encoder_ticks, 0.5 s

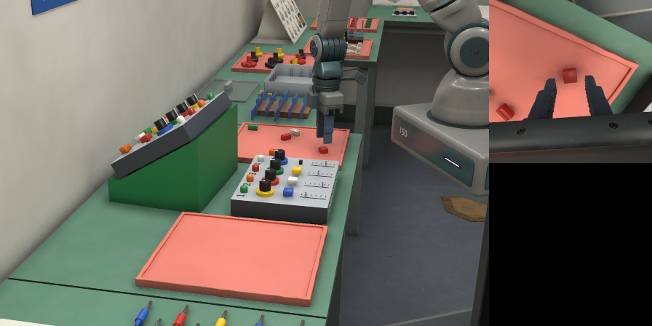R joints 29 33 -19 138 46 14 -88, 293 -236 837, 0 0 -100, 3 100 0, 36. Torso joints 546. Base. Camera 979 1271 1420, -28 -89 -37, -95 30 0
2373,2429,1836,3618,2570,2209,1048,36,546,0,0,2048

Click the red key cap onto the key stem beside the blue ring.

2439,2481,1911,3601,2599,2159,1012,36,546,0,0,2048
